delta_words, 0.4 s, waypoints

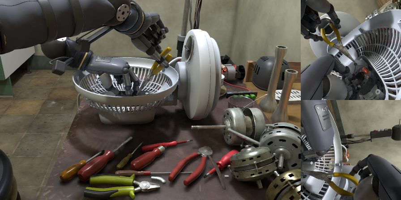R 32 224 677, 64 75 18, -11 -14 98, 30, tips 14 14 124, 15 74 125, 6 45 62, -10 43 56, -22 41 51. L -54 346 696, 39 92 6, -92 39 -1, 0, tips 14 -40 123, 23 -48 125, 6 -58 125, -10 -41 60, -22 -40 54. Camera 396, 1 45 89, 100 -2 0

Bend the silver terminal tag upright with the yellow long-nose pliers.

R right 1 up 2 tipaway 0 close 15t501524496i503478494m500500500r500500500l500500500 L left 2 down 14 away 2 tipleft 1t502498500i499502499m500507498r500500500l500500500
